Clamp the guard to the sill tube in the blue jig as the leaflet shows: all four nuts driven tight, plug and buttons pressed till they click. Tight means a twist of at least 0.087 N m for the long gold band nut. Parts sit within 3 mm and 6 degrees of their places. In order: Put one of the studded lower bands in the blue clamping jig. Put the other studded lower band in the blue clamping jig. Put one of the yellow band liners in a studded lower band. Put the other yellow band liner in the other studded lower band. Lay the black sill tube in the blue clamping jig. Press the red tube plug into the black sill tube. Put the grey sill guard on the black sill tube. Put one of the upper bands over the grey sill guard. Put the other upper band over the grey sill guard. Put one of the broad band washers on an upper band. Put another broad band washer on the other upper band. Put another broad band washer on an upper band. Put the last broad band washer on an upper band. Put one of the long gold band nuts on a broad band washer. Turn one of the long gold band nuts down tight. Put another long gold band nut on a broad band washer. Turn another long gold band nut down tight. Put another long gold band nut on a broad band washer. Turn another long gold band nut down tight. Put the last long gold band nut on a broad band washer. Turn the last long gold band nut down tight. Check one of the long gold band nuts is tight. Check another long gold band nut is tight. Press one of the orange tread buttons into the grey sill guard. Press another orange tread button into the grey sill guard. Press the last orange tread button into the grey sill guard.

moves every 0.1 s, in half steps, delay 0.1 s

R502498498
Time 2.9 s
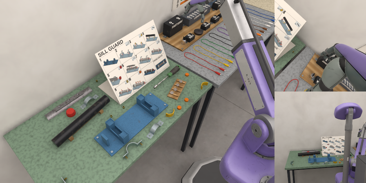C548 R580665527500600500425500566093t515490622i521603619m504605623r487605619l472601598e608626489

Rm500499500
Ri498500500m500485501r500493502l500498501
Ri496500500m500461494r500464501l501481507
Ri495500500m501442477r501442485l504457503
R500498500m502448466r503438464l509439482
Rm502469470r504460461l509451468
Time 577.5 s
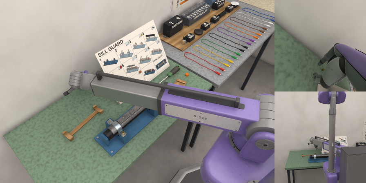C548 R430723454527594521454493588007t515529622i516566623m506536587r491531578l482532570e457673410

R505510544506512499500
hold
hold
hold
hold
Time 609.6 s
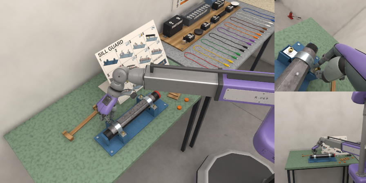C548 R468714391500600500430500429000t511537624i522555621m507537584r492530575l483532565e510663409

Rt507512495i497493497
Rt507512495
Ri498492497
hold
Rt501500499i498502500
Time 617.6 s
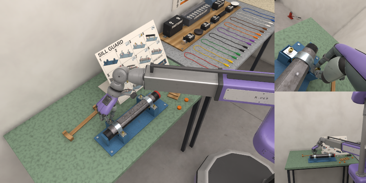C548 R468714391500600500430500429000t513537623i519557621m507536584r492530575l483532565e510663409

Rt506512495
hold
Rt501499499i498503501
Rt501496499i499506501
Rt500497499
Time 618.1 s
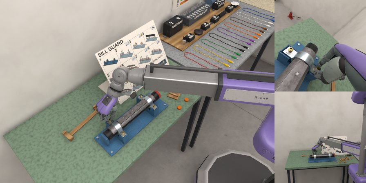C548 R468714391500600500430500429000t516536623i516559622m507535583r492530575l483532565e510663409

Rt495498500i504503501
Rt491502500i508499500
Rt489505500i510496499
Rt493507500i507494499
Rt499508500i501493499
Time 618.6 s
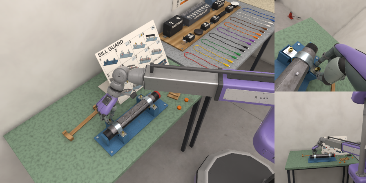C548 R468714391500600500429500429000t507536622i525560622m507535583r492530575l483532565e510663409

Rt505511498i496491498
Rt508514497i495490497
Rt509511497i497495498
hold
Ri498496499
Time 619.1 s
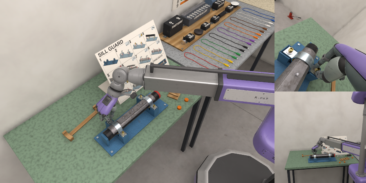C548 R468714391500600500430500429000t510537624i523554621m507537584r492530575l483532565e510663409

Rt507511496i497495498
Rt508511496
Rt508512495i497494498
hold
Rt506512495i498492497
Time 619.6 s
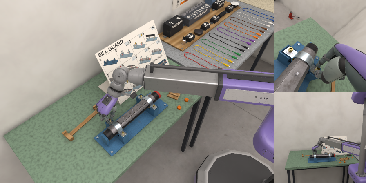C548 R468714391500600500430500429000t514538623i519557622m507536583r492530575l483532565e510663409

hold
Rt502500499i499502500
Rt501497499i500505501
Rt500496499i499505501
Rt497498500i502503501
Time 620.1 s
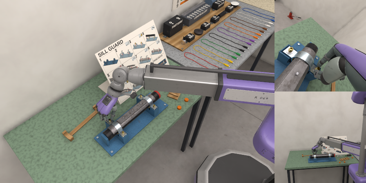C548 R468714391500600500429500429000t516536622i516561622m507535583r492530575l483532565e510663409

Rt492500500i506500500
Rt489504500i510496500
Rt490505500i509495499
Rt497507500i504494499
Rt503510499i498492498
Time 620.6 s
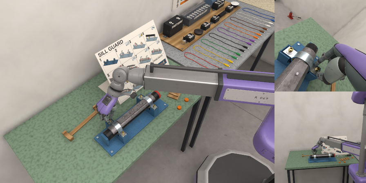C548 R468714391500600500429500429000t505536623i526559622m507536584r492530575l483532565e510663409

Rt508513497i495490497
Rt509511498
Ri497495499
Rt508510497
Ri497495498
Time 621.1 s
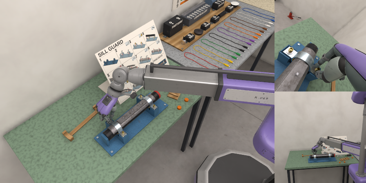C548 R468714391500600500430500429000t510537624i523554621m507537584r492530575l483532565e510663409

Rt507511496
Rt507511496i497494498
Rt507512495
Rt507512495i498492497
hold
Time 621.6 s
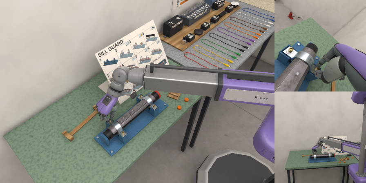C548 R468714391500600500430500429000t514537623i518557621m507536583r492530575l483532565e510663409

Rt503512495
Rt501506497i500496499
Rt501499499i500502501
Rt501496499i499505501
hold
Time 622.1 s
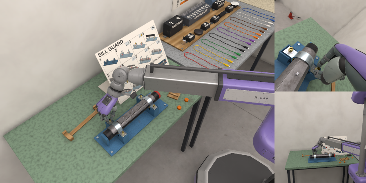C548 R468714391500600500429500429000t516536622i516560622m507535583r492530575l483532565e510663409

Rt500498500
Rt499499500i500501500
Ri501501500
Rt500500499i500499500
Rt500499500i499500500m500501503r499501502l500500502
